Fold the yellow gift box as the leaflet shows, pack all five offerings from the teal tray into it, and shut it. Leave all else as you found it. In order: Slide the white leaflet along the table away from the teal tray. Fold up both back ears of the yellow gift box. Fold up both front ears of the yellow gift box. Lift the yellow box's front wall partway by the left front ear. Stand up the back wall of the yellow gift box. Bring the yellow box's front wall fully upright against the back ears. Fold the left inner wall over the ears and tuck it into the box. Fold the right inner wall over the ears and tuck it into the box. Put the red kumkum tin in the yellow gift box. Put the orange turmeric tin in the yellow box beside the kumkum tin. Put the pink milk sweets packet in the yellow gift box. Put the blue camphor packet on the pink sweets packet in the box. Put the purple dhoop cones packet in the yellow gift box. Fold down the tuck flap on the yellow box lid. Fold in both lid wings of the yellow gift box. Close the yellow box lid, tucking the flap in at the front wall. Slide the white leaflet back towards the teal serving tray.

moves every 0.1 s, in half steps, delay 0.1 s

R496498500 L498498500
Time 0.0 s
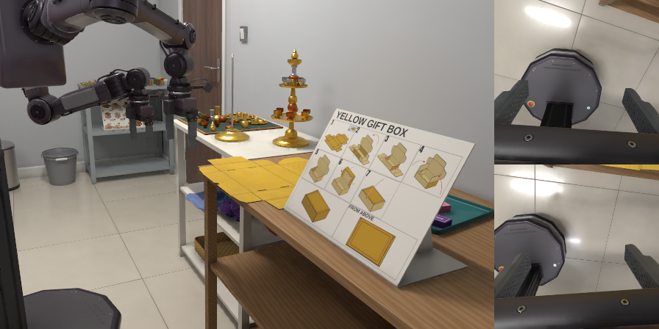C517 R453582563500600500562500422110e429488498 L410598626500600500562500422110e324572636

R496494500 L498494500
R498484500e502484502 L498486500e502486500
R498472500e502468502 L496472500e502470500
R496460500e502458502 L496460502e502460500
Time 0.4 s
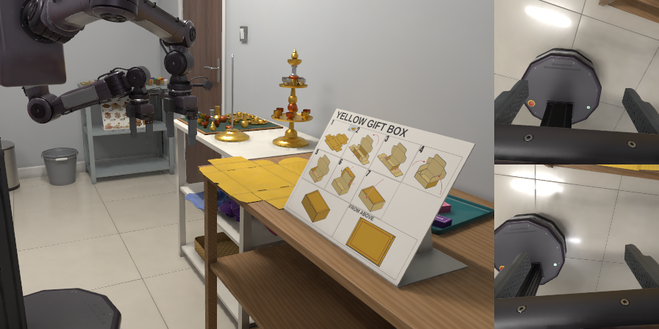C517 R453580563500600500562500422110e429487498 L410596626500600500562500422110e325571636

R496450500e500458500 L496452502e504458498
R496444500e498458498 L498446500e508456499
R496450498e500456500 L498452500e506456499
R498458500e502454502 L498458500e504458500
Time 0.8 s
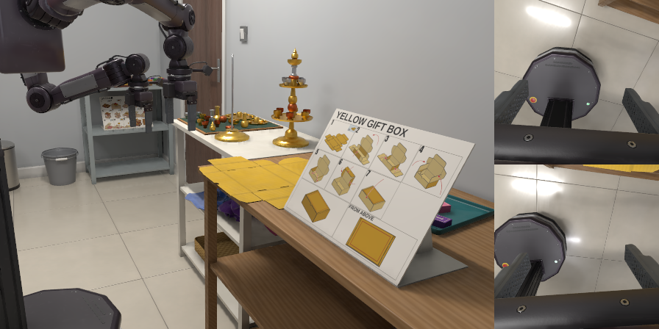C517 R453569563500600500562500422110e429479498 L410585626500600500562500422110e325562636

R498460500e502456502 L498460500e502460500
R496458500e502458502 L498458502e504460498
R496460500e502458502 L496462502e502460498
R496462500e502458502 L496462500e502460500
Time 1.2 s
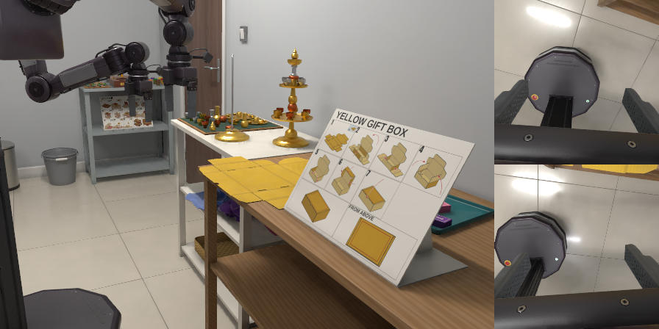C517 R453560563500600500562500422110e429470498 L410576626500600500562500422110e325553636

R496458500e502456502 L498460500e504458500
R498456500e502456502 L498458500e504458500
R498456500e500456502 L498458500e504458498
R496458500e502456502 L496458500e502460498
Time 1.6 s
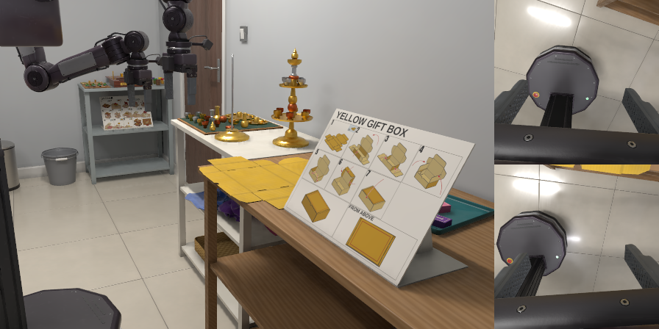C517 R453551563500600500562500422110e429461498 L410568626500600500562500422110e325545636

R496462500e502456502 L496462500e502460500
R496472500e504456504 L496472502e498460500
R496484500e504470504 L498486502e500474500
hold
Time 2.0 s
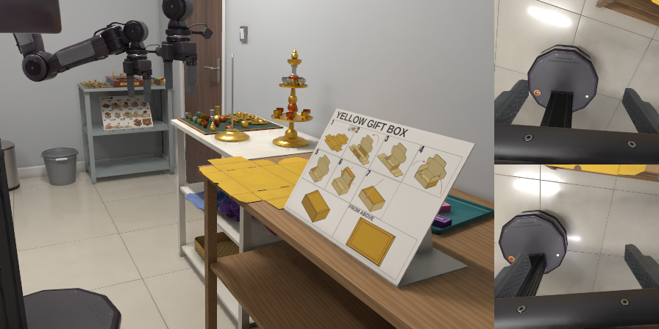C517 R453544563500600500562500422110e429452498 L410560626500600500562500422110e324536636

hold
R498498500
hold
hold
hold
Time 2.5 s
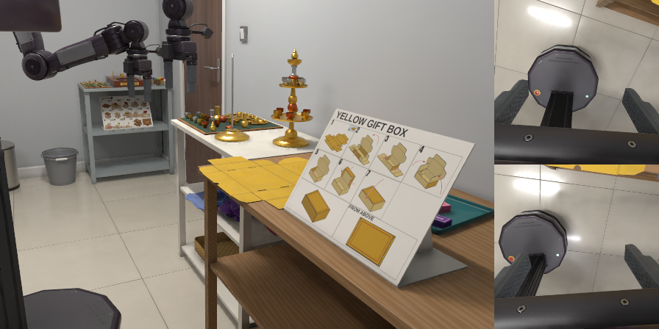C517 R453545563500600500562500422110e429451498 L410561626500600500562500422110e324535636

Le507498515
Le510498525
Le511496527
hold
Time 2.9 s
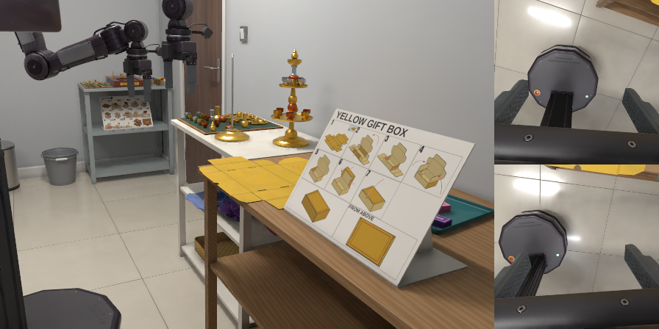C517 R453545563500600500562500422110e429451498 L410561626500600500562500422110e325535639

Le507496511
hold
hold
hold
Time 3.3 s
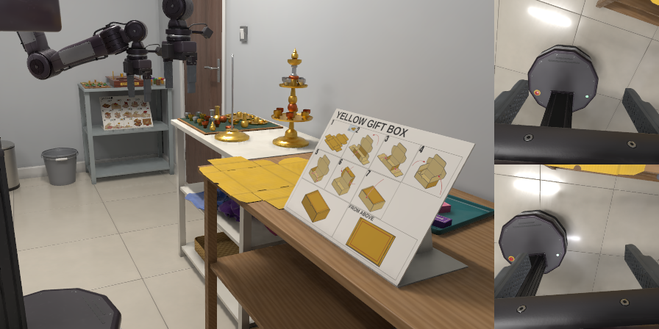C517 R453545563500600500562500422110e429450498 L410561626500600500562500422110e326534642

B501498499
B503493498
B505486496
B508480494
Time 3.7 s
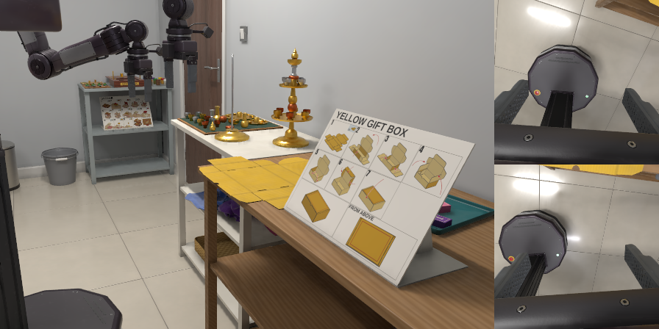C517 R454544562500600500562500422110e430450497 L411561625500600500562500422110e327534642

B510473491
B512467489
B514462488
B517457487
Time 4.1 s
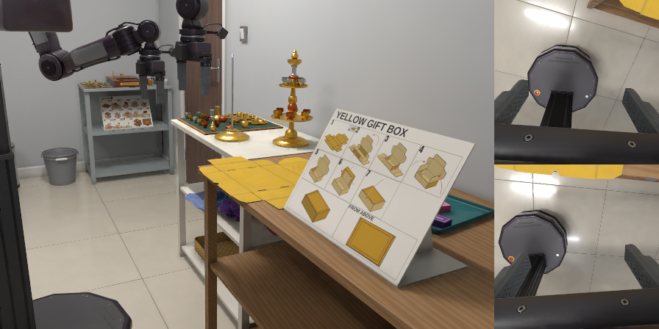C517 R466544551500600500560500420110e438450488 L424561615500600500560500420110e339534635

B518453486
B519450484
B519448483
B520446483
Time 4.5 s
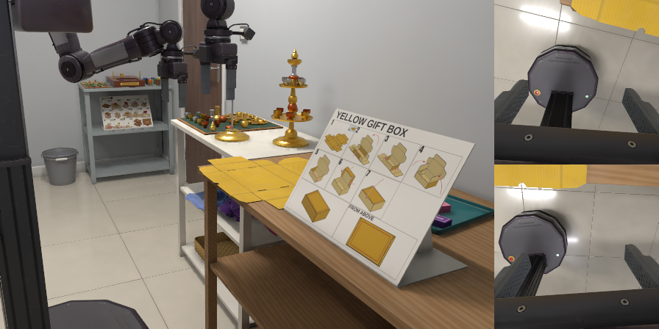C517 R484545533500600500556500417110e453451472 L445561599500600500556500417110e360534624

B520445483
B520445483
B520446483
B519449484
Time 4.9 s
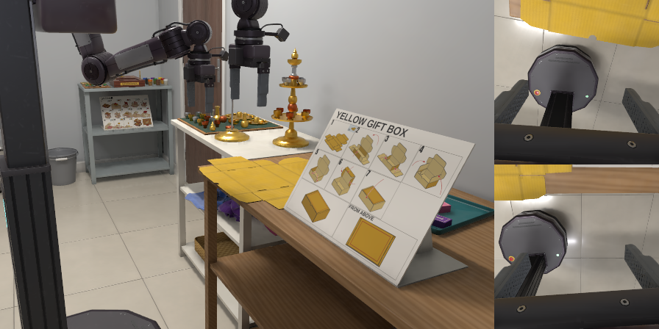C517 R503545511500600500552500414110e468451452 L468561579500600500552500414110e384534608

B518451485
B517454486
B516458487
B514464488
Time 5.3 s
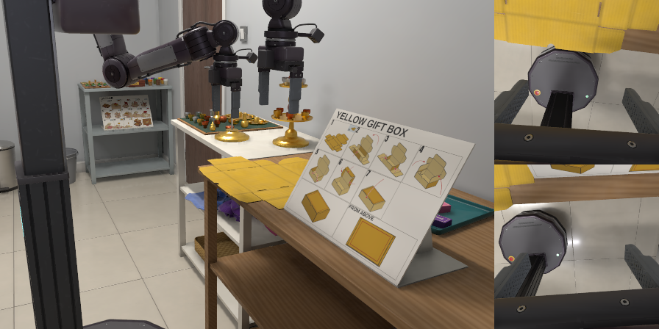C517 R518545491500600500548500412110e482450434 L487561561500600500548500412110e405534593

B512469490
R494496503 B510475492
B507481494
B505488496
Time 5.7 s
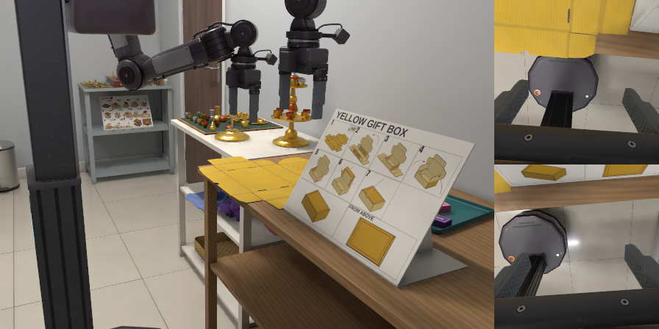C517 R528545478500600500545500411110e490450421 L498561549500600500545500411110e418534583

hold
hold
hold
hold
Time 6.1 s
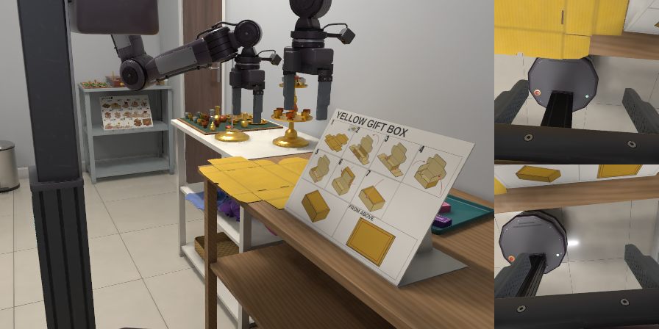C517 R529544477500600500545500411110e492450418 L500561548500600500545500410110e421534581

hold
hold
hold
hold
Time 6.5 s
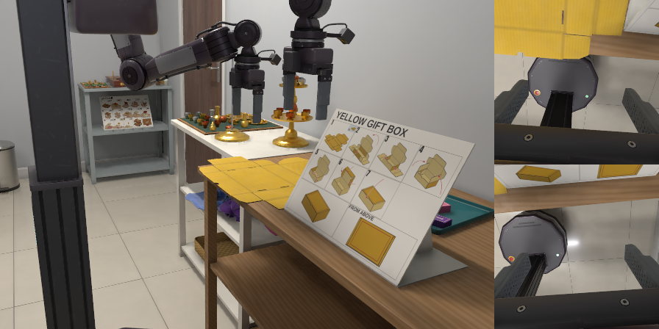C517 R529545477500600500545500411110e492451418 L500561547500600500545500410110e421534581

hold
L496498502 E501500
E514505
E541513
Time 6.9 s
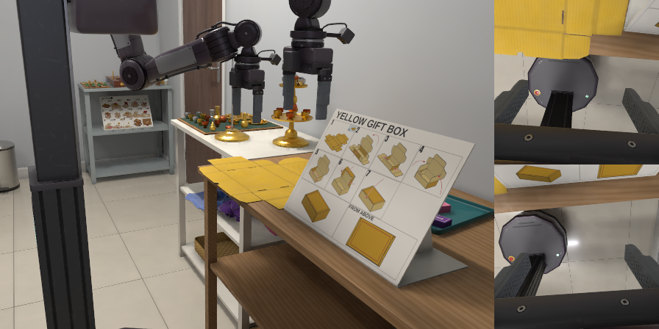C517 R529544477500600500545500411110e492450418 L500560547500600500545500410110e421534581

E575524
E602533
E613536
E604533
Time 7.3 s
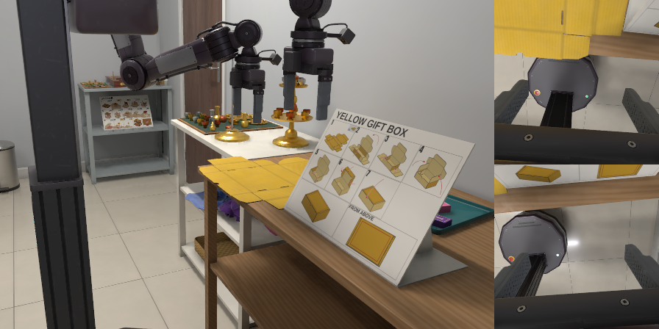C517 R529544477500600500545500411110e492451418 L500560547500600500545500410110e421534581

E577525
hold
hold
hold
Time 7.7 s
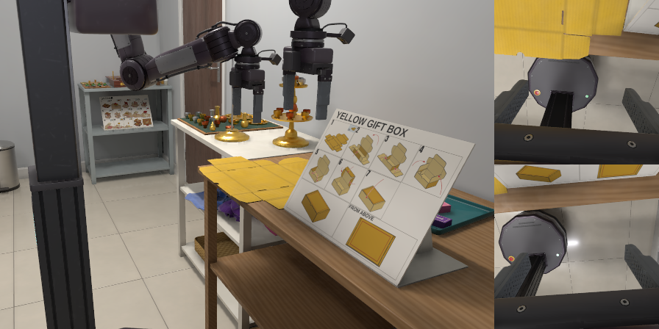C517 R529544477500600500545500411110e492451418 L500560547500600500545500411110e421534581

hold
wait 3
L498500503
L504506512505500496500
L519518530512500491500
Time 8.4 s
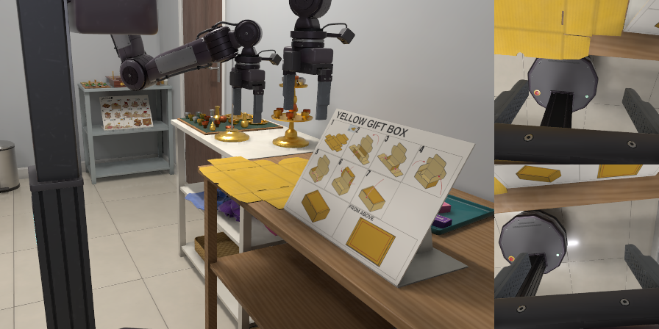C517 R529544477500600500545500411110e492451418 L500561548500600500545500411110e421534581

L534530551518500485500e506496529
L549542574524502480500e504496540
R497498501 L560550593527504474500e505492557
L567552609529506471500e508486571
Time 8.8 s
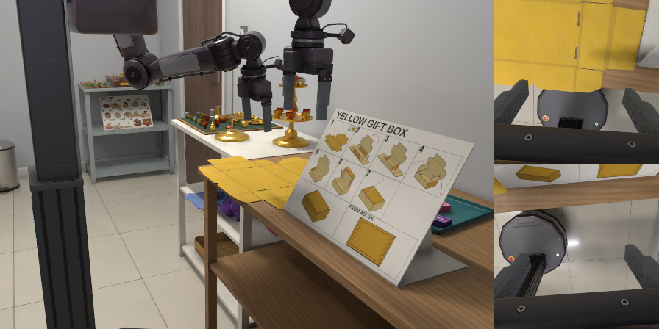C517 R529544477500600500545500411110e492450418 L509569561512598516544509411110e422533588

L569554622528508470500e506480579
L564558633522512471500e505474585
L553558640515514476500e501466587
L534556647506512483500e498460588
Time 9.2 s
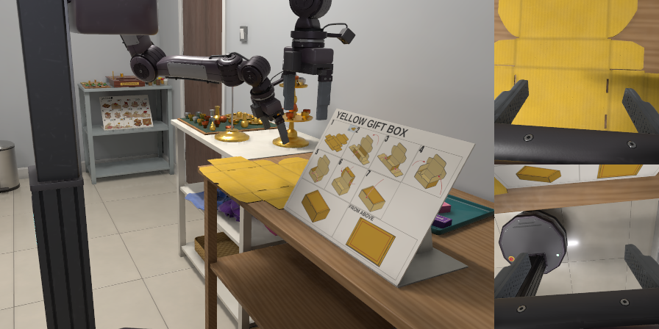C517 R529544477500600500545500411110e492451418 L526583592536588533540517410110e423527610

L512552650499510490500e495454586
L488548650493506496500e492450579
L470538646487502502500e490450571
L454526633482496506500e489452561
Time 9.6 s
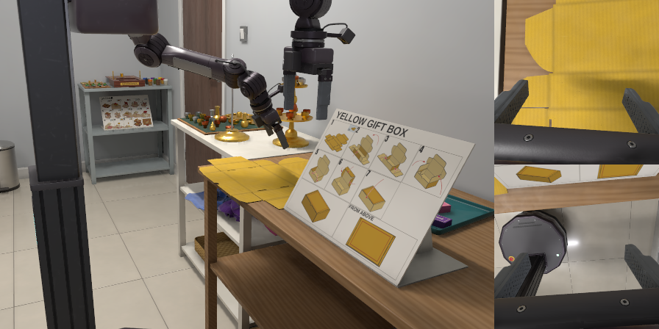C517 R529544477500600500545500411110e492451418 L525594624540587527536512408110e420517627

L444516618480492509500e489456552
L442508598480490509500e491460541
L449500576483488508500e491468530
L459496555489490507500e496476518
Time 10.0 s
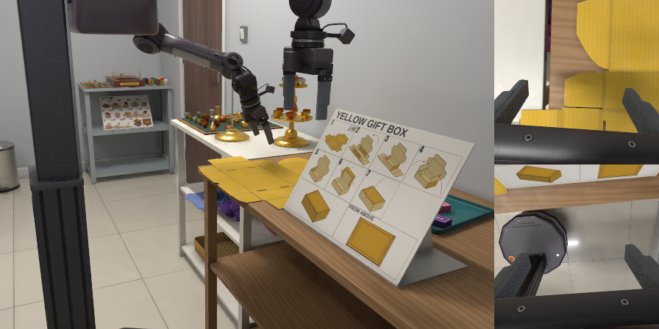C517 R529544477500600500545500411110e492451418 L515596645534592518542503409110e418510636

L475498529493494503500e501488510
L488498512497498501500
hold
hold
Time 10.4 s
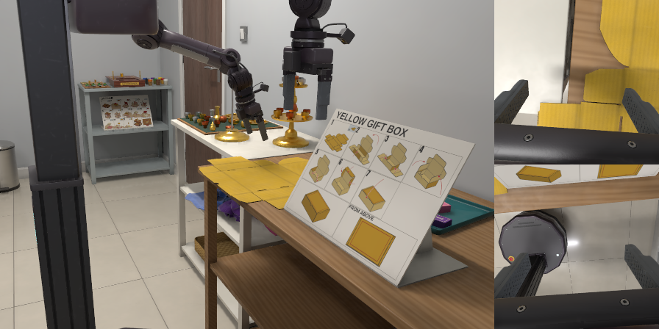C517 R529544477500600500545500411110e492451418 L510596650531594515545500411110e416506639

hold
hold
hold
L496498500
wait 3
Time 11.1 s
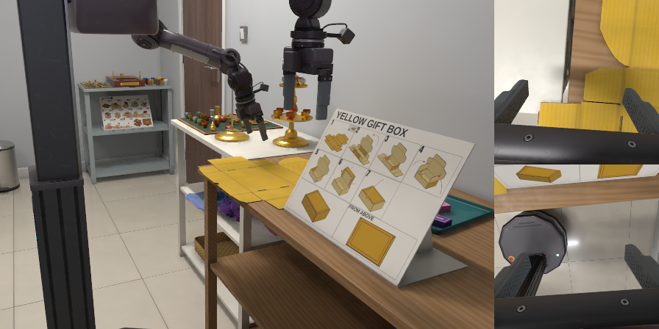C517 R529544477500600500545500411110e492451418 L510596650531594515545500411110e416506639

hold
R498502499501502498500
R503510502503502495500
R510518503507504493500e498508499
R512526507509508489500e494516494
R515534509511510486500e491526492
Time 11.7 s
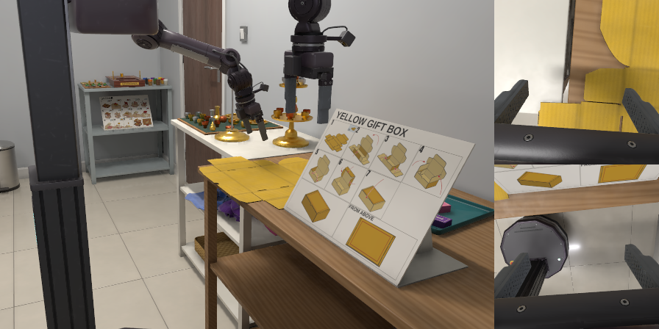C517 R530547478503600503543501410110e491453417 L510596650531594515545500411110e416506639

R518542513512512484500e489534491
R519546519513514482500e487544490
R518550525514518481500e482554491
R516554531515520479500e483566494
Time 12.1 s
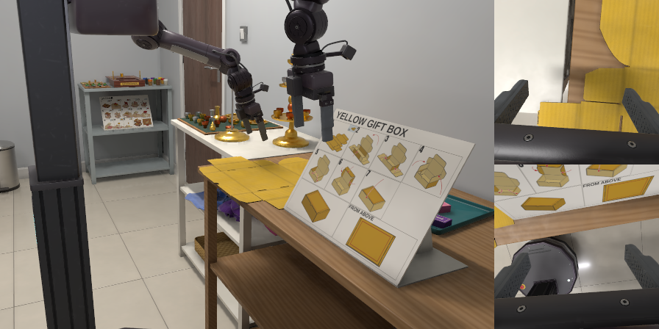C517 R535556481515598511535505406110e489461415 L510596650531594515545500411110e415507639

R514558539515522479500e485572498
R507558546514524478500e489578507
R500556554512526480500e488584512
R491554560511528481500e492586521
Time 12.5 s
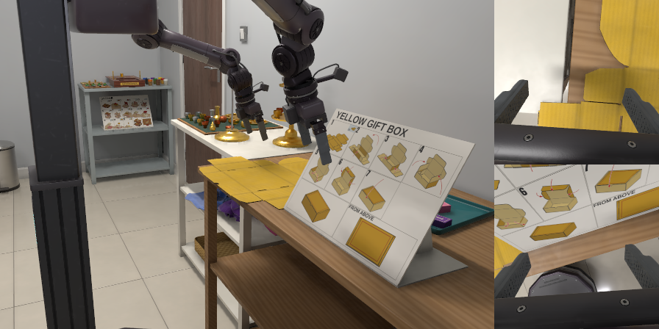C517 R539569489532593517520511403110e485475415 L510596650531594515545500411110e416506639

R484550565508528484500e498584529
R472544569506528487500e502582539
R461538572503526490500e505578545
R451532569500524493500e509572550
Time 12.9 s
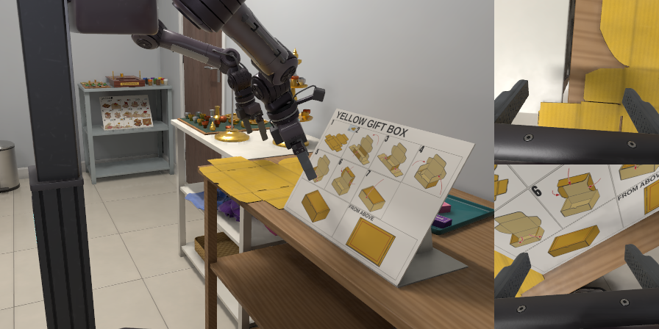C517 R536581503546588514500515401110e485493420 L510596650531594515545500411110e416506639

R443526566499522495500e513564555
R436520562498520496500e514558558
R433512555495518497500e515552560
R433506548491514499500e515544560
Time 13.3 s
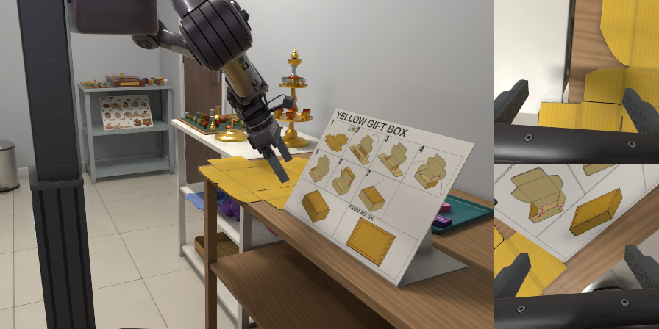C517 R524587518551586505484515402110e487507432 L510596650531594515545500411110e416506639

R434502539493512500500e513536559
R439500531493510500500e511530551
R446498523493508500500e507526546
R450498516493506500500
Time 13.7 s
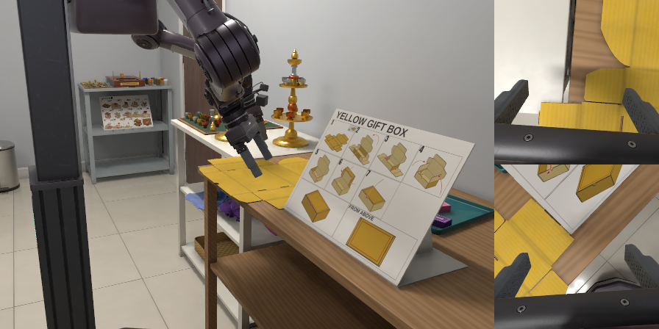C517 R510588527551586494474509404110e491514444 L510596651531594515545500411110e416506639

R460496511493504500500
R471496508496502500500
R479498504497502501500
hold
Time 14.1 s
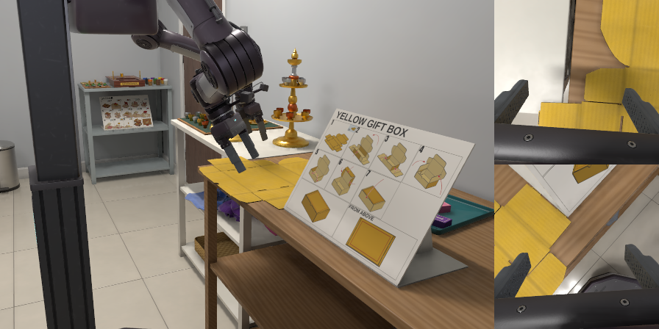C517 R502587531551585488471504404110e492518451 L510596651531594515545500411110e416506639

R497498498
hold
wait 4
R498498496
hold
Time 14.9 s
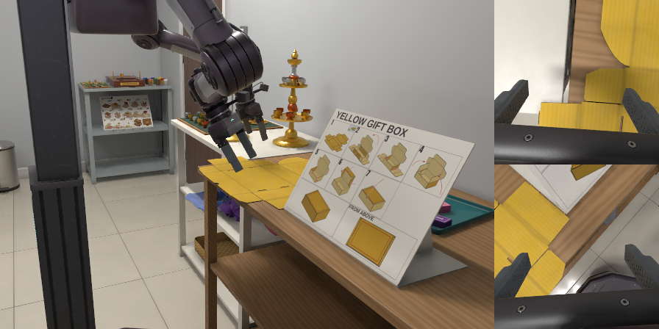C517 R501587531550585487470503405110e492518452 L510596651531594515545500411110e416506639

hold
hold
R517504506494512506460
R538510511487526511460
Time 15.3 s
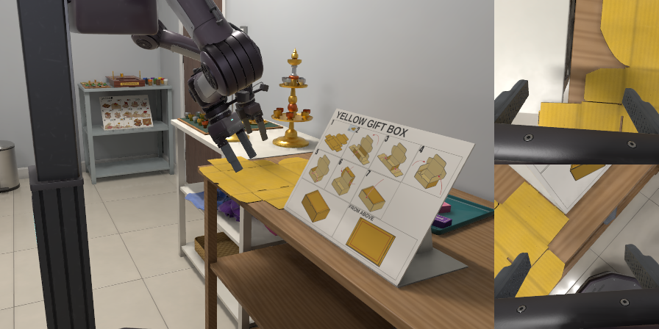C517 R501587531550586486469503405110e492518452 L510596651531594515545500411110e416506639

R543514510483530516460
R545512511485530517500
R546512509486530515500
R545510511486530515460
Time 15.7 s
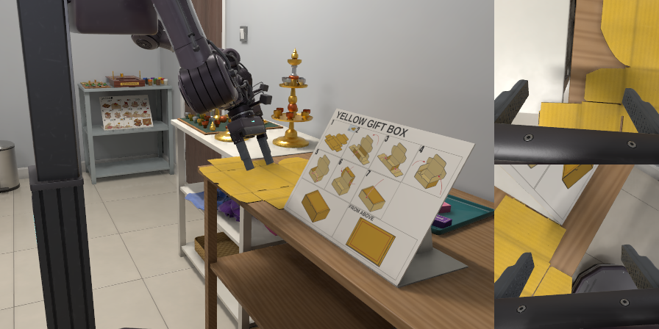C517 R511590534534588466449487415095e481528461 L510596651531594515545500411110e416506639

R545508511486530515460
R542508512484530514460
R544508513484530514465
R543508514486530515500
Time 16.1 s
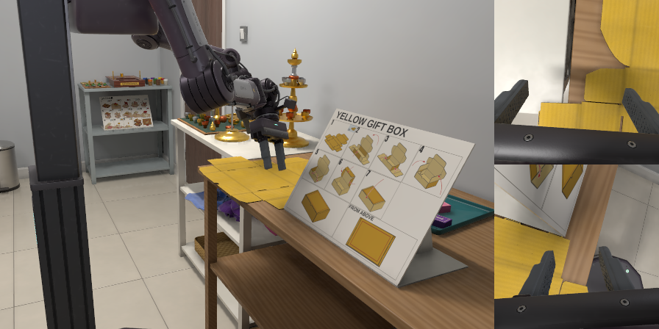C517 R521592537514586450433471431043e479532478 L510596651531594515545500411110e416506639

R543508514486530515500
R542508512487528513500
R534506509488524512500
R526504507492520509500
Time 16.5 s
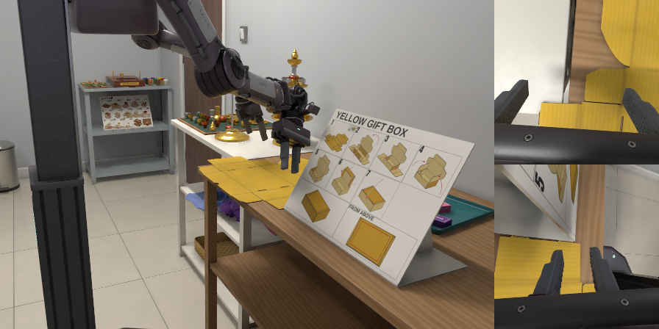C517 R531595540492580441424456451030e484526499 L510596651531594515545500411110e415506639

R525504506493518507500
R517502503494512506500
hold
hold
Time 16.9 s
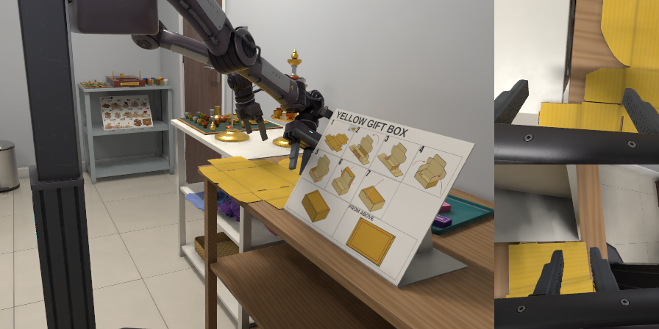C517 R535596542481576438422449463030e490515515 L510596651531594515545500411110e415506639

hold
hold
hold
hold
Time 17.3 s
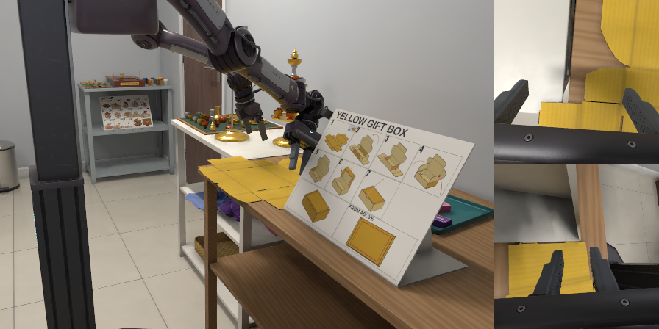C517 R535596542481576438422450462030e490515515 L510596651531594515545500411110e415506639

R497496493
hold
hold
hold
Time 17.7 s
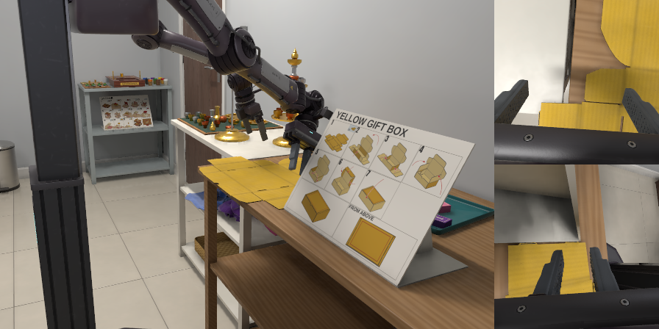C517 R535596542481576438422450462030e490515515 L510596651531594515545500411110e415506639

hold
R506494475491494495500
R514492454483488490500
R514494446478488489500
R513494452480488490500
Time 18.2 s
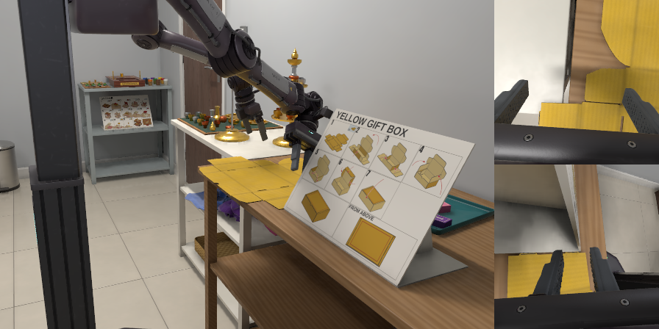C517 R537595538487573432422450462030e490517512 L510596651531594515545500411110e415506639

R509494470488492493500
hold
hold
R497498498500500500494
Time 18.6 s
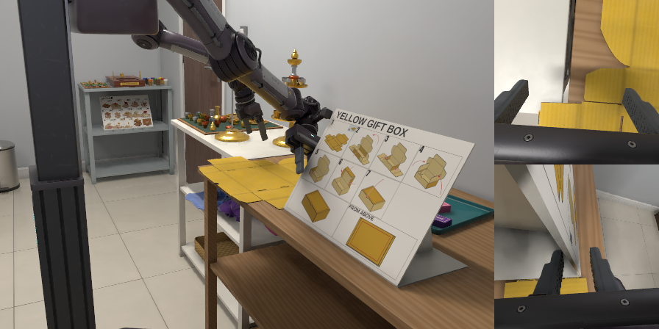C517 R539595531494566425422451462030e491518509 L510596651531594515545500411110e415506639

hold
hold
R499496495502500501494
hold
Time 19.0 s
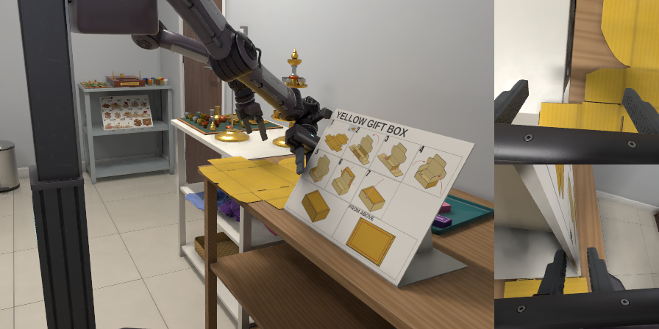C517 R539595532494566425422450462024e491518509 L510596651531594515545500411110e415506639

R496498495500500500494
hold
R498498496500500500496
hold
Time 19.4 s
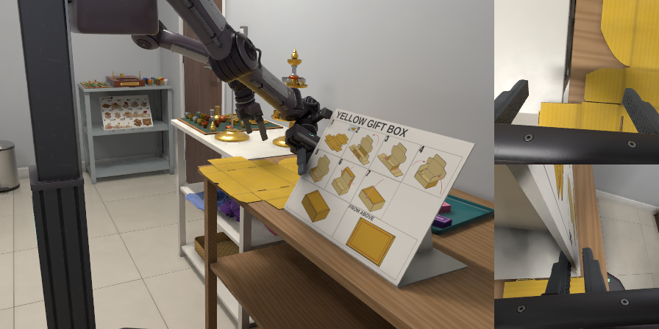C517 R539595531494566425422450462013e491518509 L510596651531594515545500411110e415506639

R498496496500500500497
hold
R498498496500500500497
hold
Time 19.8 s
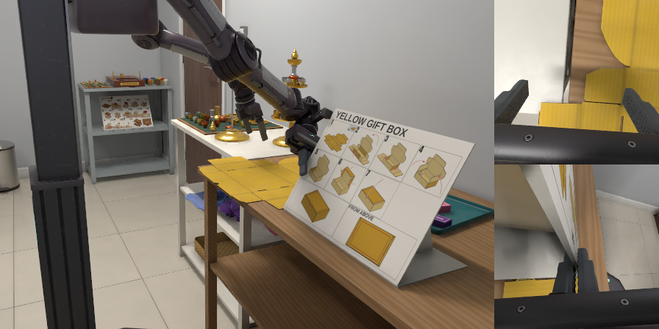C517 R539595531494566425422450462003e491518509 L510596651531594515545500411110e415506639

R498496496
R498496496501500498504
hold
hold
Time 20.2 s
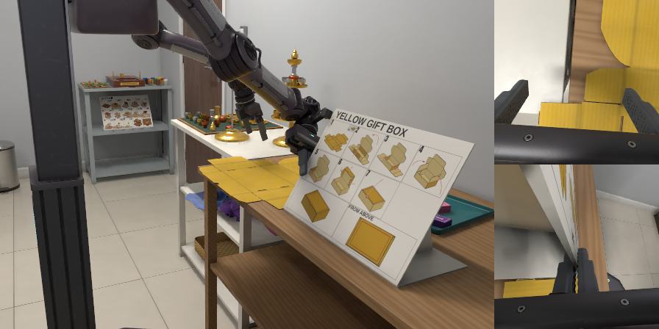C517 R539595531494566425422450462002e491518509 L510596651531594515545500411110e415506639

hold
hold
hold
R501496491
R504496486
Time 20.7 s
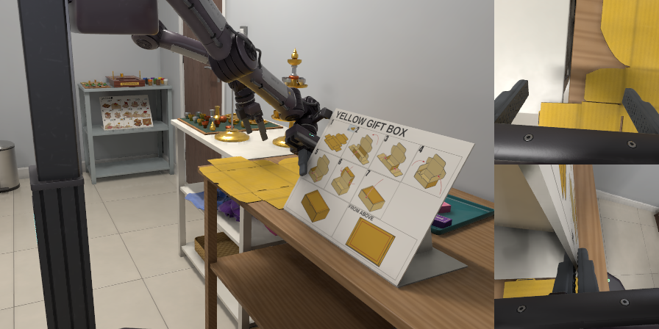C517 R539595531494566425422450462003e491518509 L510596651531594515545500411110e415506639

R504496482
R503496483
R502496489
hold
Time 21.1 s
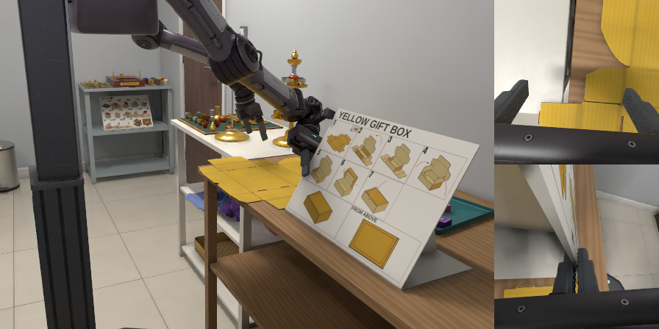C517 R540594529494566425422450462003e491519506 L510596651531594515545500411110e415506639

hold
hold
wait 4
R505496480
R514496462
